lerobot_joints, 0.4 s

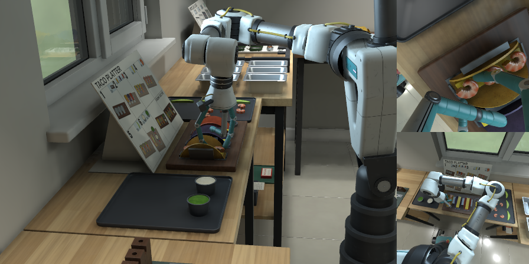R joints 103 36 -93 117 -89 97 -32, 422 -95 48, 7 -16 -98, 38 -91 17, 59, tips 0 53 154, 21 12 200, -26 15 200. Torso joints 277. Camera 385 1229 614, 6 -93 -36, -100 -5 -4
{"j1.pos": 103.5, "j2.pos": 35.8, "j3.pos": -92.9, "j4.pos": 117.3, "j5.pos": -89.2, "j6.pos": 97.3, "j7.pos": -31.9, "grip.pos": 34, "thumb_x.pos": 0.0, "thumb_y.pos": 52.9, "thumb_z.pos": 154.4, "index_x.pos": 20.9, "index_y.pos": 12.1, "index_z.pos": 199.8, "middle_x.pos": -26.5, "middle_y.pos": 15.3, "middle_z.pos": 199.6, "t1.pos": 277.3}

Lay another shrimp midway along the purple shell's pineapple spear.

{"j1.pos": 106.3, "j2.pos": 35.8, "j3.pos": -90.3, "j4.pos": 116.5, "j5.pos": -85.3, "j6.pos": 100.0, "j7.pos": -32.6, "grip.pos": 34, "thumb_x.pos": 0.0, "thumb_y.pos": 53.0, "thumb_z.pos": 154.2, "index_x.pos": 20.7, "index_y.pos": 12.0, "index_z.pos": 200.0, "middle_x.pos": -26.5, "middle_y.pos": 15.4, "middle_z.pos": 199.5, "t1.pos": 277.3}
